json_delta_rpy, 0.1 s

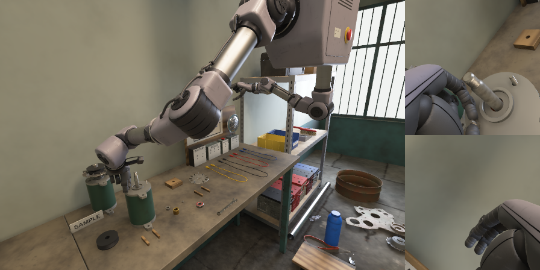R 544 -221 428, 71 29 -65, 60 24 76, 36, tips 15 22 124, 23 73 126, 5 73 125, -11 40 66, -27 38 59. L 401 548 155, -1 1 -100, -93 36 1, 0, tips 15 -35 108, 22 -55 109, 5 -44 69, -11 -41 61, -27 -39 55. Base. Camera -305 738 556, 74 -61 -29, -65 -76 -6

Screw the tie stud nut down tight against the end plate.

{"left": {"rotation": {"roll": 0.0, "pitch": -0.1, "yaw": 2.9}, "thumb": {"thumb_x": -0.6, "thumb_y": 2.9, "thumb_z": 1.1}, "index": {"index_x": 0.0, "index_y": -2.5, "index_z": 1.1}, "ring": {"ring_x": -0.1, "ring_y": 0.2, "ring_z": 1.3}}}
